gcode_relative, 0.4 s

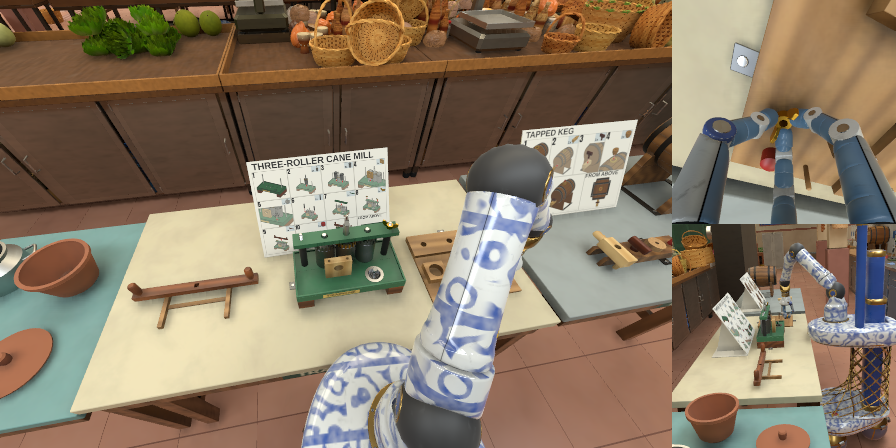R 388 -332 26, 0 -2 -100, 100 -7 0, 12, tips 0 -15 147, 13 8 147, -10 6 147. Base. Head -5 48. Camera 19 144 722, 67 -6 -74, -9 -100 0

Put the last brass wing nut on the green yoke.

G91 G1 X-3.1 Y48.9 Z47.0 A-6.2 B-5.4 C9.8 S0.4
